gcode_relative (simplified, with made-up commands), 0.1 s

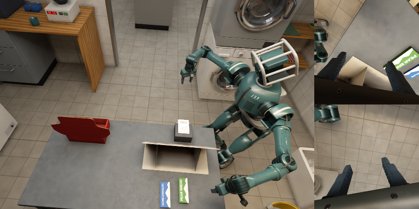R 374 -351 162, 0 0 -100, 100 -1 0, 60. L 547 433 145, 1 -26 -97, 100 4 0, 81. Base. Camera 1013 602 1194, -25 -59 -76, -94 34 4

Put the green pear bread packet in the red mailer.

M100 (base) -2.4 13.8 -1.8
